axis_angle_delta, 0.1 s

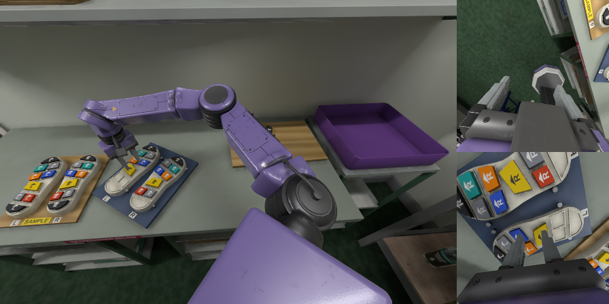R 613 -165 928, 1 0 -100, 9 100 0, 35. L 485 333 1130, 0 0 -100, 0 -100 0, 94. Base. Head -54 48. Camera 97 -62 1417, 39 -54 -75, -81 -59 0

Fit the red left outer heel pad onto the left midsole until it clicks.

right position: -4.2 -6.0 0.5; rotation: 0.00 0.01 -1.00 7.1; gripper: 3.8
left position: 0.0 -0.1 0.0; rotation: 0.86 -0.51 0.07 0.1
base: 0.0 0.0 0.0
